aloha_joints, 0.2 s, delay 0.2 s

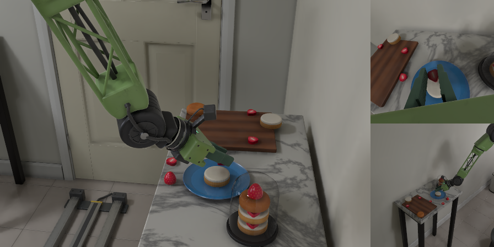R joints 1 36 119 25 -30 167, 924 -68 57, 77 -23 -60, -29 -96 0, 23. Torso joints 572. Base. Camera 361 -632 604, 54 68 -50, 78 -62 -1
[0.019, 0.632, 2.079, 0.443, -0.523, 2.922, 0.22, 0.572, 0.000, 0.000, 0.000]

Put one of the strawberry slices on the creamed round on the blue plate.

[0.017, 0.644, 2.080, 0.448, -0.534, 2.920, 0.22, 0.571, 0.000, 0.000, 0.000]
